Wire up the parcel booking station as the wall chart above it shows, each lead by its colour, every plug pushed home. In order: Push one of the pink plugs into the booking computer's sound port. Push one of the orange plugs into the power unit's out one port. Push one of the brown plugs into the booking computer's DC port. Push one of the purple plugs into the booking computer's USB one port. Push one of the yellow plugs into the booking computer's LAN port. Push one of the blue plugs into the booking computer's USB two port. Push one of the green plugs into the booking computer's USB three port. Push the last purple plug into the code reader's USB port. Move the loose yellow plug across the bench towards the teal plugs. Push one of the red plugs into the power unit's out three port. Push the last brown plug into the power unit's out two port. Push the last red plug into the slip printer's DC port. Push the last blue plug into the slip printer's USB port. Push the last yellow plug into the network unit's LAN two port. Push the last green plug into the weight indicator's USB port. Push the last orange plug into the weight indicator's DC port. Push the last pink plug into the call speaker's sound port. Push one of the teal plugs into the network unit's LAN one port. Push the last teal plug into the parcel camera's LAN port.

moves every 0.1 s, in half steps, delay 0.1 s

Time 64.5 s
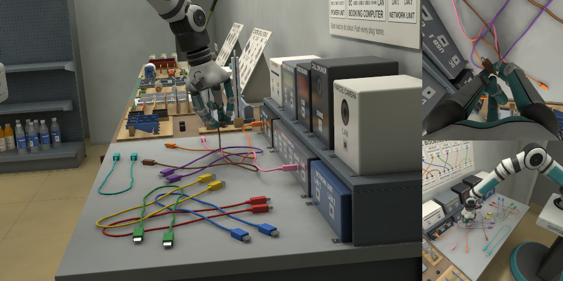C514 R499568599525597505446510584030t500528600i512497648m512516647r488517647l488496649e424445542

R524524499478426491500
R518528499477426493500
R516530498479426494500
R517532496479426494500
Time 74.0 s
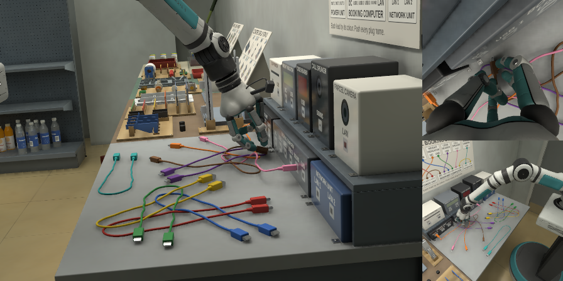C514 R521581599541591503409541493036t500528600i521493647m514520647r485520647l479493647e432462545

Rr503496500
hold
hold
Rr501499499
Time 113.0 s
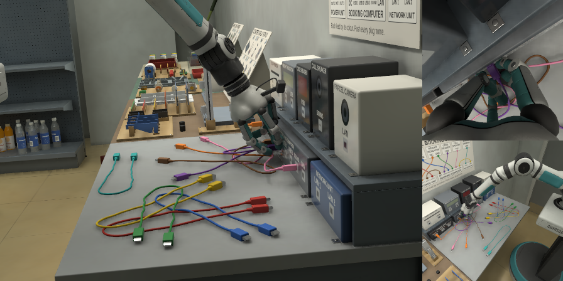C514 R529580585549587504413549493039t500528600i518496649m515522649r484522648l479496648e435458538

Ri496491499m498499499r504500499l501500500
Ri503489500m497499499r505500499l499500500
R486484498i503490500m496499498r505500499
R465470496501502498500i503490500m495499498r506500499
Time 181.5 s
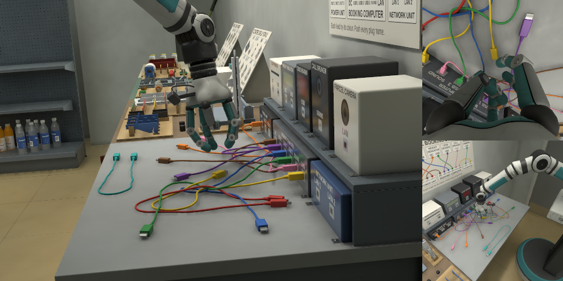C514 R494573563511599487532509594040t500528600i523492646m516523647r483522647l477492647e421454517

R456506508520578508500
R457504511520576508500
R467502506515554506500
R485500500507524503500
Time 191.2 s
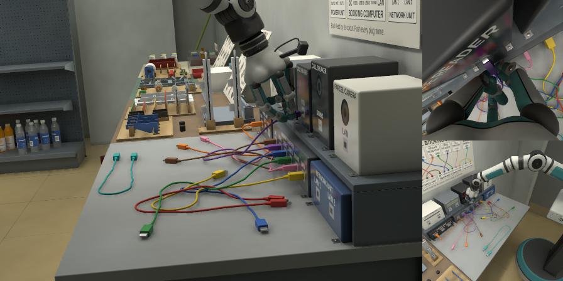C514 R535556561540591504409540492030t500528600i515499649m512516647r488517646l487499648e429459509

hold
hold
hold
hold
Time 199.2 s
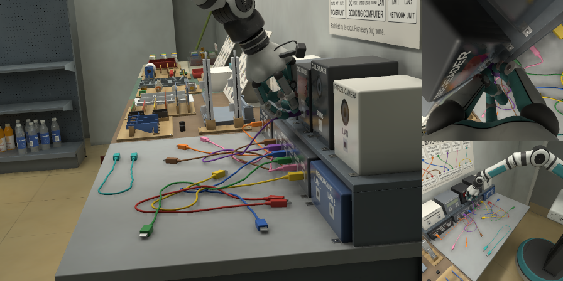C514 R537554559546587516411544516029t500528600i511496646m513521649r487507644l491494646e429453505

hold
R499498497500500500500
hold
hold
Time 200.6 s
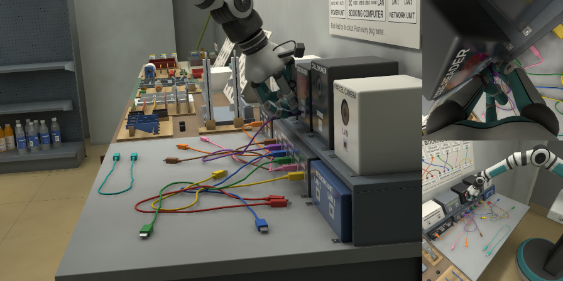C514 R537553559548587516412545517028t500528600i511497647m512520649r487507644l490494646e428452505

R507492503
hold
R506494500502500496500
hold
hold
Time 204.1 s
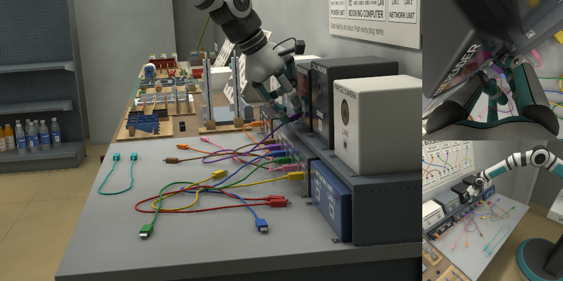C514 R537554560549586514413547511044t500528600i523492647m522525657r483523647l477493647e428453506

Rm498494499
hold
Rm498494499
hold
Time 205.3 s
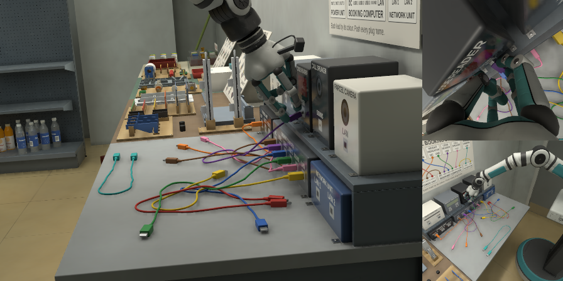C514 R537552561549587512413548508045t500528600i523492647m524525657r483523647l477493647e427453507

R498490506496498498500
R498492504498498499500
Rm498493499
hold
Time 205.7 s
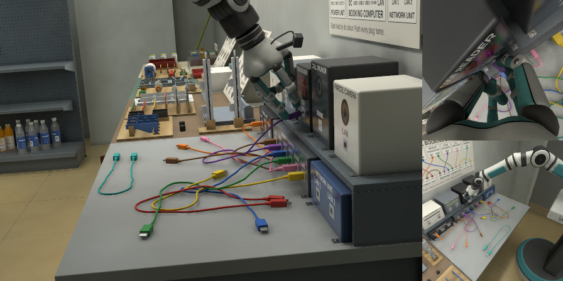C514 R537551562549587510413548505046t500528600i523492647m526525657r483523647l477493647e427453507

hold
hold
hold
Rm498493499
hold
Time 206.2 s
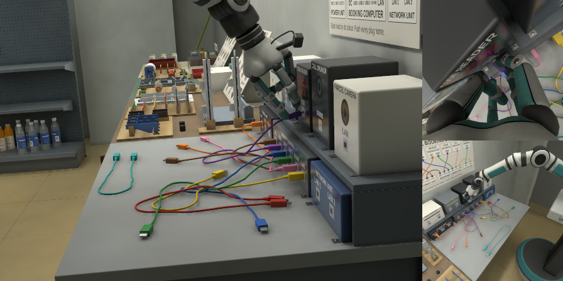C514 R537551562549587510413548505046t500528600i523492647m526525657r483523647l477493647e427453507

hold
R498496499m497493499
R496496498m497492499
R496498498
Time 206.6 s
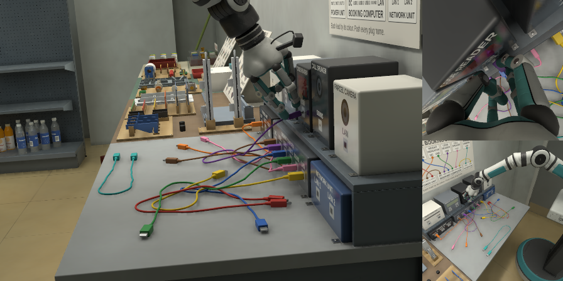C514 R536551562549587511413548505045t500528600i523492647m526523657r483523647l477493647e427453507

R496498498m498493499
hold
Rm498494499
Rm498494499
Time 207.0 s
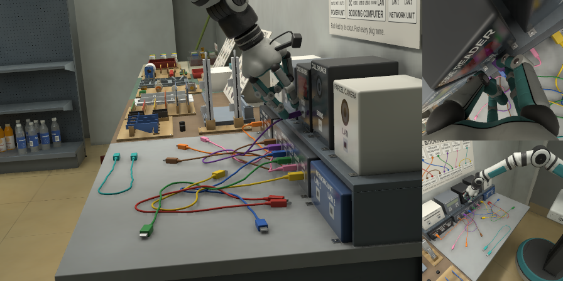C514 R536552562549587511413548505044t500528600i523492647m526521657r483523647l477493647e427452507

Rm498494499
Rm498493499
hold
hold
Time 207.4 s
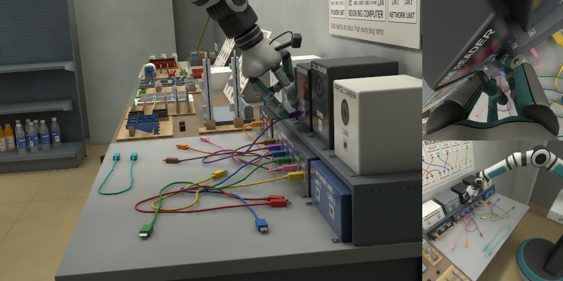C514 R536552562549587511413548505044t500528600i523492647m526521657r483523647l477493647e427452507

hold
hold
hold
R499496497m498493499
hold
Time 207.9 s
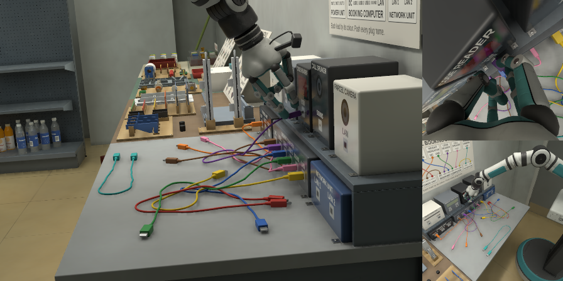C514 R536551562549587511413548505044t500528600i523492647m527520657r483523647l477493647e427452507

R496498498
R496498498
Rm498494499
Rm498494499
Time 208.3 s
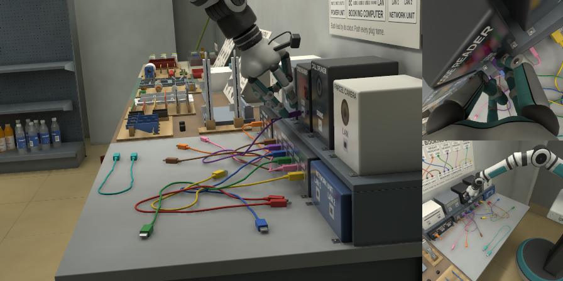C514 R535552562549587511413548505042t500528600i523492647m525518656r483523647l477493647e427452507

Rm498493498
hold
hold
Rm498494499
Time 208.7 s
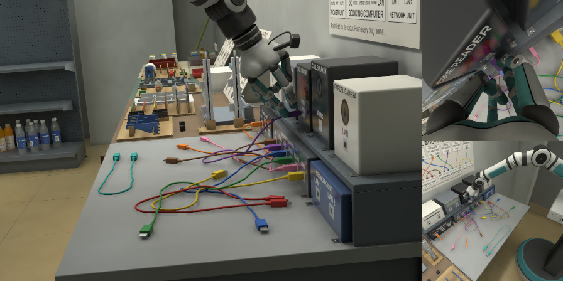C514 R535552562548587510413548505041t500528600i523492647m524515655r483523647l477493647e426452507

Rm498493498
Rm497492498
Rm497492498
Rm497492498
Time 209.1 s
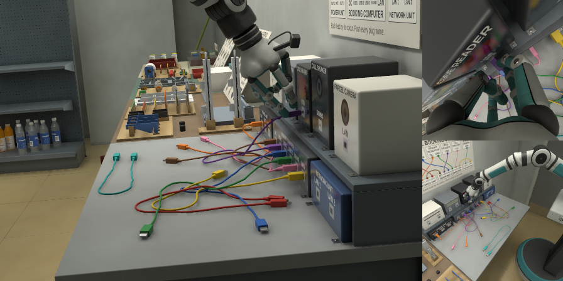C514 R535552562548587510413548505042t500528600i523492647m525516656r483523647l477493647e427452507

hold
hold
R501500498496494498500
R498502499494488500500
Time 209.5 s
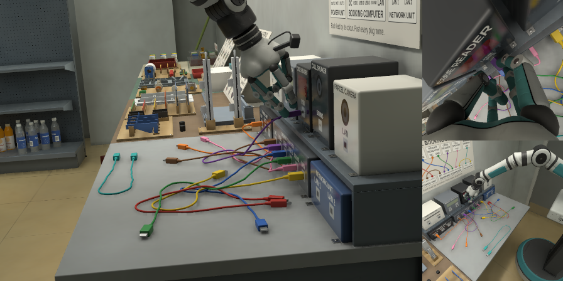C514 R535552562548587510412548504042t500528600i523492647m525516656r483523647l477493647e427452507

R498504499492486499500
R498504499493486497500
R498504499494484500500
R498502499494486500500
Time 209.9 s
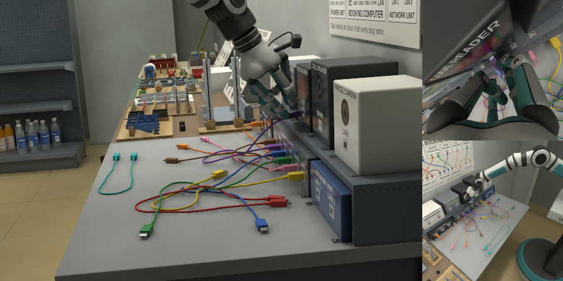C514 R534553562547588510413548492041t500528600i523492647m525515656r483523647l477493647e427452507

R499500497496492498500
hold
Rm498493498
R500498500500498500500
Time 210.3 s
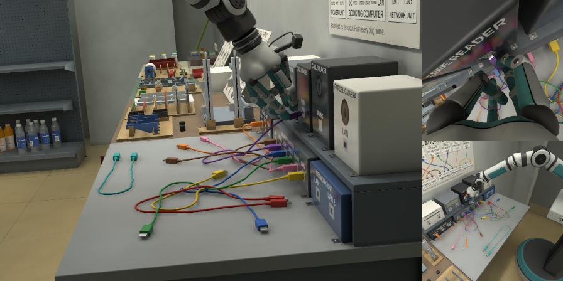C514 R534554562547588510413548488041t500528600i523492647m525515655r483523647l477493647e427452507

Rm498493498
Rm498493498
Rm497493498
Rm497492498
hold
Rm497492498
hold
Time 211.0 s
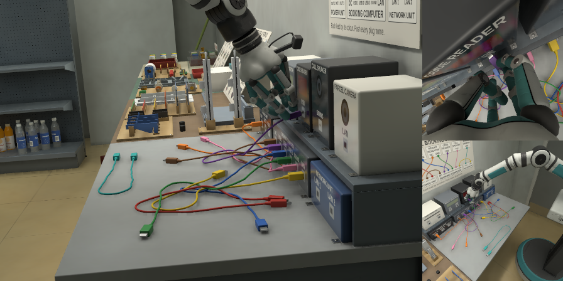C514 R534554562547588510413547487040t500528600i523492647m525513655r483523647l477493647e427453507

R503494499
hold
R502494501502500496500
R501496503500506494500
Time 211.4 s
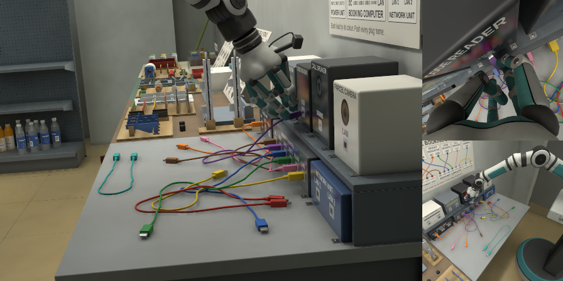C514 R534554562547588510413548487040t500528600i523492647m525513655r483523647l477493647e427453507

R500496504501510492500
R500496506502512490500
R500494506503514488500
R500494506503514488500
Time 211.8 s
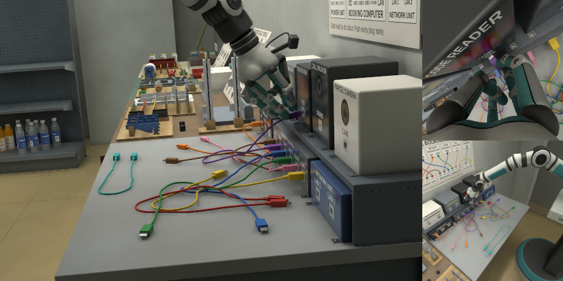C514 R534554563552585506415552495041t500528600i523492647m526513655r483523647l477493647e425452509

R501494507503512488500m496492498
hold
R501496503502502496500m496492498
hold
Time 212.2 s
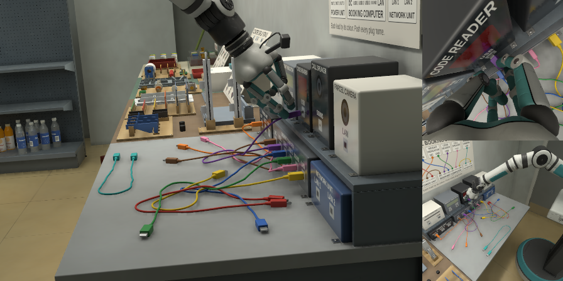C514 R534553563557582503418557501042t500528600i523492647m528513655r483523647l477493647e425452510

Rm496492498
Rm496492498
hold
Rm496492498
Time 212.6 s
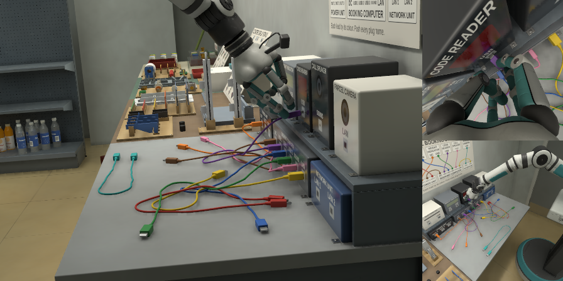C514 R534553563557582503418557502042t500528600i523492647m528512655r483523647l477493647e424452511

Rm496492498
Rm497492498
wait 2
R501496503502504496500
R501494507501512492500m497492498
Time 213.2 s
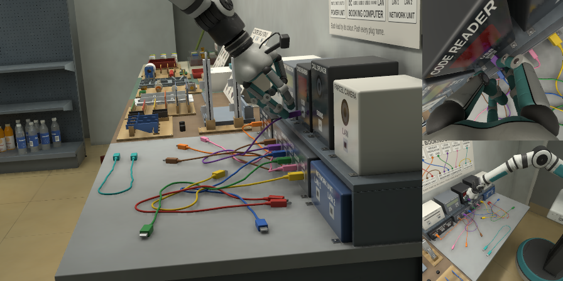C514 R534553564557582502418557503043t500528600i523492647m529512655r483523647l477493647e424452511

R501494509502514490500
R501492509503514488500
R501492509503516488500m495493498
R501492509502514490500m495493498
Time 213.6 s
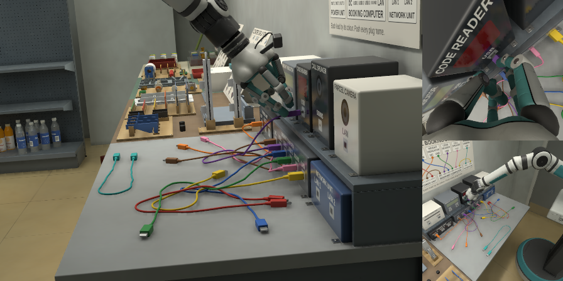C514 R534552565563578496423563513044t500528600i523492647m532510654r483523647l477493647e423453514

R502494505501508492500m496493498
R504496502m496493498
Rm496493498
Rm496493498
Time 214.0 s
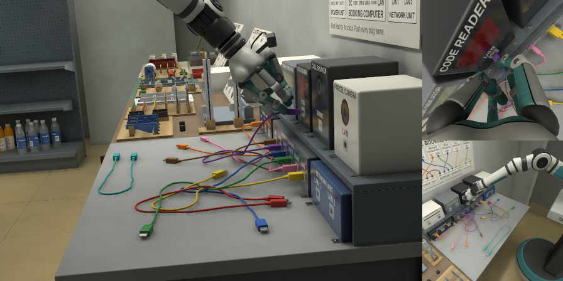C514 R534552566565576494426565517044t500528600i523492647m533508654r483523647l477493647e423454515

Rm496493498
Rm496493498
Rm496493498
hold
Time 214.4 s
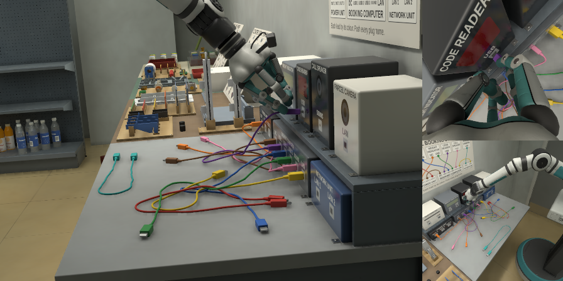C514 R534552566565576494426565517045t500528600i523492647m534507653r483523647l477493647e423454515

Rm496493498
Rm496492498
hold
Rm496493498
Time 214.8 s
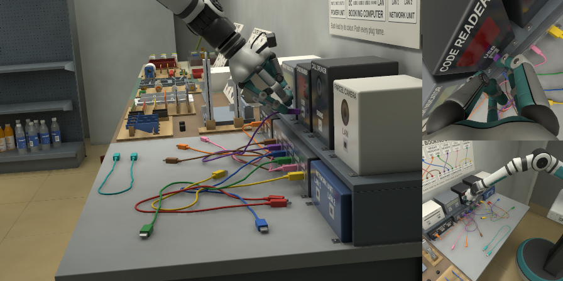C514 R534552566565576494426565517045t500528600i523492647m535507653r483523647l477493647e423454515

hold
Rm496493498
R504498500
R504500502
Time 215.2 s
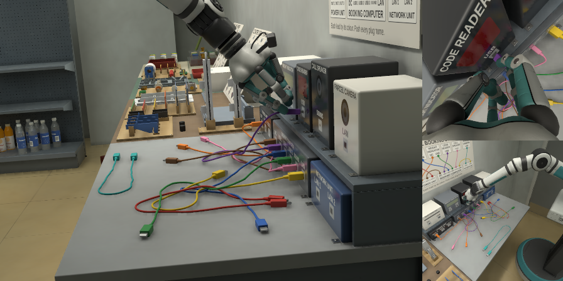C514 R534552566565576494426565517046t500528600i523492647m536507653r483523647l477493647e423454515

R506502502
hold
R506500502
R506500502m494493498
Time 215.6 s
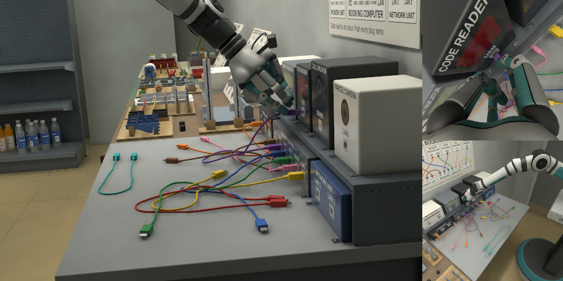C514 R534552567565576493426565517047t500528600i523492647m537508653r483523647l477493647e423455515

hold
hold
hold
hold
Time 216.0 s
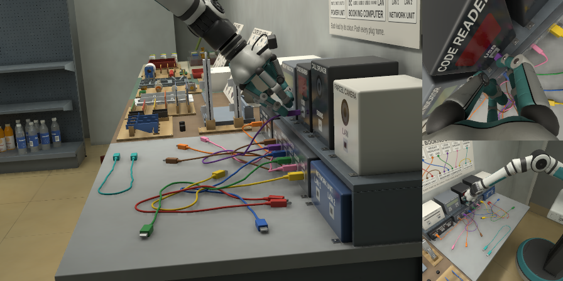C514 R534553567565576493426565517047t500528600i523492647m537508653r483523647l477493647e423456515

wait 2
R506496502
R505496504
R504498506
hold
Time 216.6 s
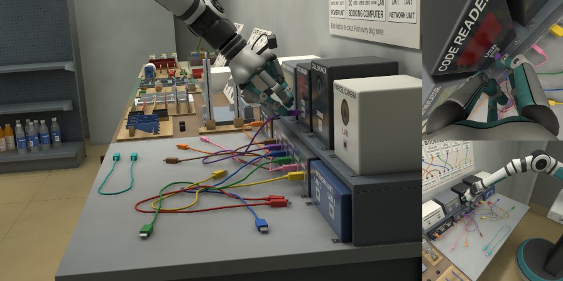C514 R534553567564576493426565517048t500528600i523492647m538509653r483523647l477493647e423456516

R506498507
hold
hold
hold
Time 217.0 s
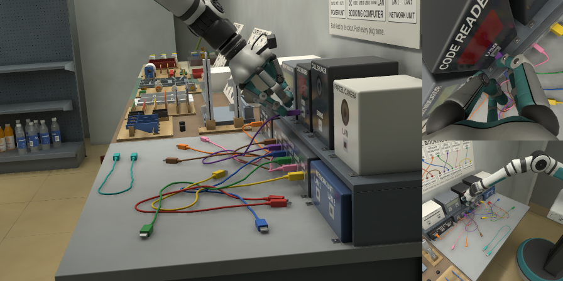C514 R534553568564576493426565517048t500528600i523492647m538509653r483523647l477493647e423457516

R506498502
hold
hold
hold
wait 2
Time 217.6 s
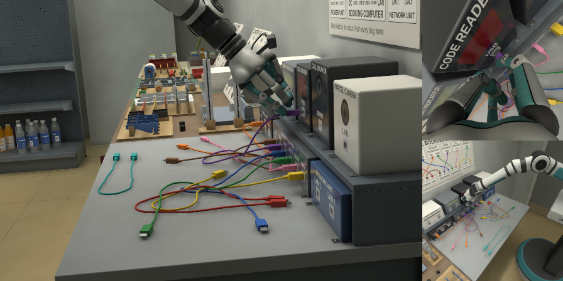C514 R534553568564576493426565517048t500528600i523492647m538509653r483523647l477493647e423457516

R505498504502500494500
R506500507503502493500
R505500509503502493500
R506500507503502493500
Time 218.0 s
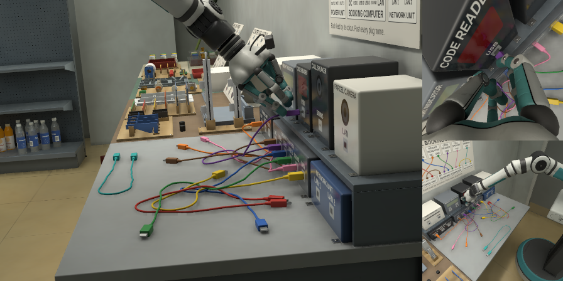C514 R534553569566574492428566520048t500528600i523492647m538509653r483523647l477493647e423458517

R507498505501504492500
R505498504501504492500
hold
hold
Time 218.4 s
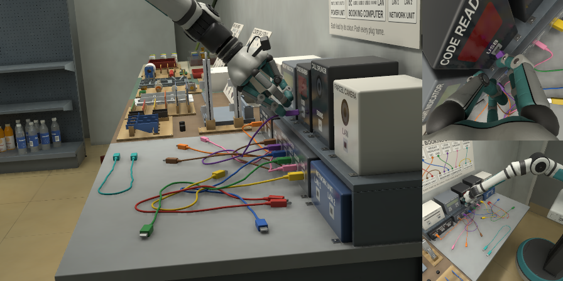C514 R534553570568572489431569523048t500528600i523492647m538509653r483523647l477493647e422459519

R507498499502496496500
hold
hold
hold
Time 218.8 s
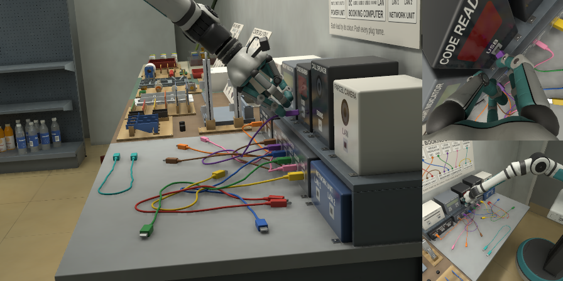C514 R534553570569572489431569522048t500528600i523492647m538509653r483523647l477493647e422459518

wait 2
R507496499509498499500
R508494497515498500500
R509494495518496499500
R509494495518496499500
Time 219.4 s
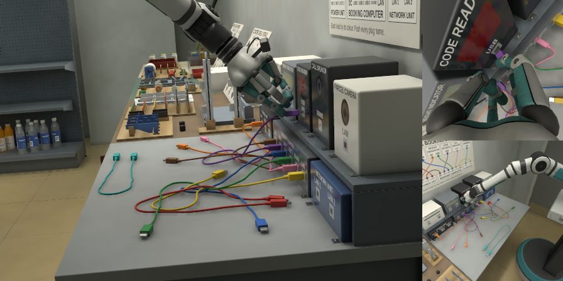C514 R534553570568573494431567527048t500528600i523492647m538509653r483523647l477493647e422456517

R510496496518496499500
R510496497518496499500
R510496497512496498500
hold
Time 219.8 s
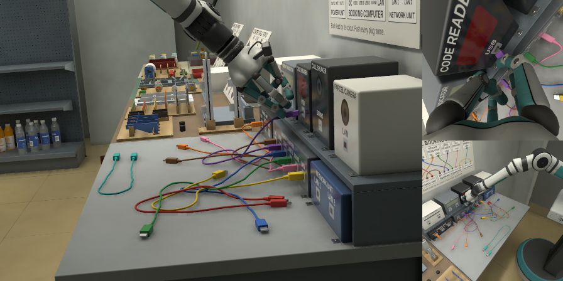C514 R534553569568574502430563535048t500528600i523492647m538510654r483523647l477493647e423453514

hold
hold
hold
hold
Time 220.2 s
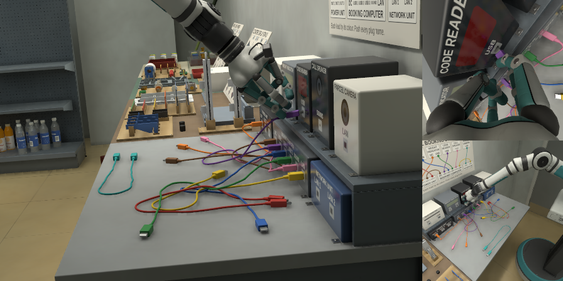C514 R534553569567574503430562535048t500528600i523492647m539510654r483523647l477493647e423453514

hold
R508494497502494496500
R507492494502490496500
R506492491501490498500
R506492491501490498500
